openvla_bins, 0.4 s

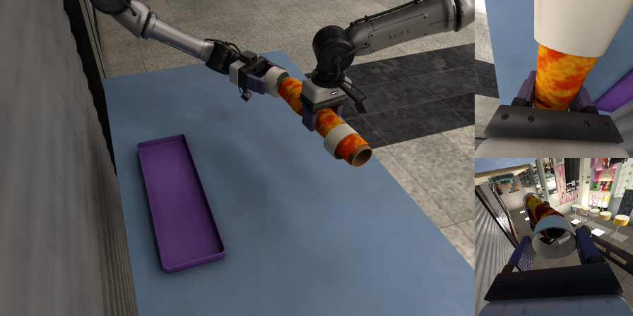R 85 -202 1012, 75 44 -48, 66 -51 55, 70. L 190 -90 895, 0 73 68, -90 31 -32, 54. Camera 706, 0 -73 -68

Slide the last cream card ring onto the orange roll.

137 135 121 129 132 131 181 128 128 128 128 128 128 138
